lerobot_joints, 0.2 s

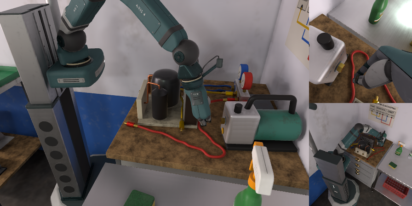R joints 37 40 90 31 69, 578 -347 309, 38 41 -83, -8 -88 -47, 0, tips 14 41 124, 17 50 125, 6 44 68. Torso joints 680. Base. Camera 402 -918 735, 0 85 -53, 100 -1 -2
{"j1.pos": 37.2, "j2.pos": 40.2, "j3.pos": 89.6, "j4.pos": 31.1, "j5.pos": 68.8, "grip.pos": 0, "thumb_x.pos": 14.4, "thumb_y.pos": 41.4, "thumb_z.pos": 124.3, "index_x.pos": 16.7, "index_y.pos": 50.2, "index_z.pos": 125.2, "middle_x.pos": 5.9, "middle_y.pos": 43.9, "middle_z.pos": 68.0, "t1.pos": 680.0, "forward.pos": 0.0, "left.pos": 0.0, "turn_left.pos": 0.0}

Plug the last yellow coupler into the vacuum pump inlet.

{"j1.pos": 37.8, "j2.pos": 40.1, "j3.pos": 89.0, "j4.pos": 34.0, "j5.pos": 72.8, "grip.pos": 0, "thumb_x.pos": 15.9, "thumb_y.pos": 36.9, "thumb_z.pos": 122.7, "index_x.pos": 16.7, "index_y.pos": 55.8, "index_z.pos": 124.3, "middle_x.pos": 5.9, "middle_y.pos": 43.9, "middle_z.pos": 71.6, "t1.pos": 680.0, "forward.pos": 0.1, "left.pos": 0.0, "turn_left.pos": 0.0}
